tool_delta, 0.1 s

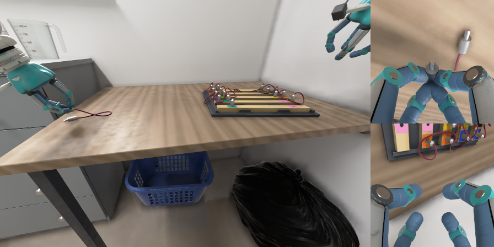R 436 -3 416, 19 83 53, 65 -51 56, 34, tips 0 -24 123, 24 0 123, 0 24 123, -24 0 123. L -348 145 370, 31 90 29, -95 30 8, 3, tips 0 11 120, 13 0 122, 0 -5 116, -4 0 116. Base. Head -14 29. Camera 205, 0 48 88, 100 0 0

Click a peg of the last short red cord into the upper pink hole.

R500500500500500500499i500500500m500499500r500500501 L477491445502502504497t500480485i466500471m500522482r521500483 B500500500
